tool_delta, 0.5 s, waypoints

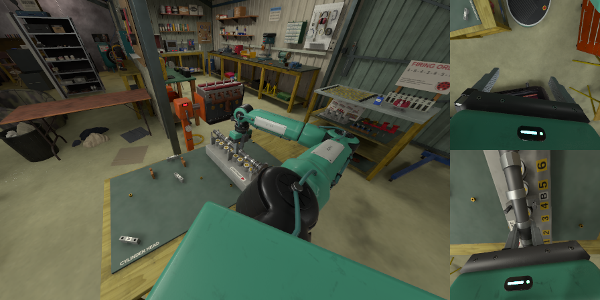R 70 498 622, -7 100 -5, 82 9 57, 24. L -419 89 -223, 1 100 -1, 17 -1 -98, 110. Base. Head -66 38. Camera 663, 0 62 78, 100 0 0

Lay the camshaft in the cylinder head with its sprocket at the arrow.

R500500505502501499476 L500501500500500500500 B500500500 E500500
